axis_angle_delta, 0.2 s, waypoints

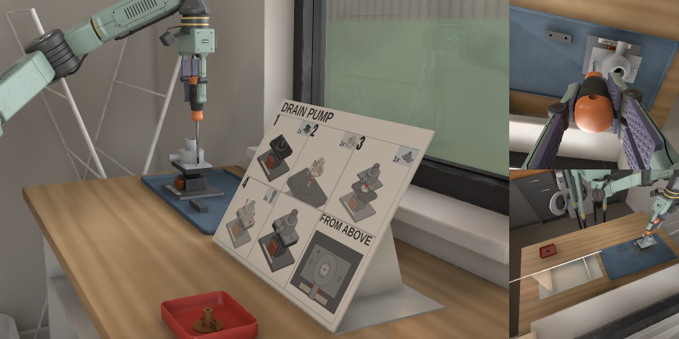R 755 -5 247, 1 0 -100, 3 100 0, 31. Base. Camera -20 -1272 403, 58 78 -22, 80 -60 0

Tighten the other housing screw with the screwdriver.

position: 0.0 0.0 1.3; rotation: -0.01 0.00 -1.00 1.6; gripper: 0.0
base: 0.0 0.0 0.0
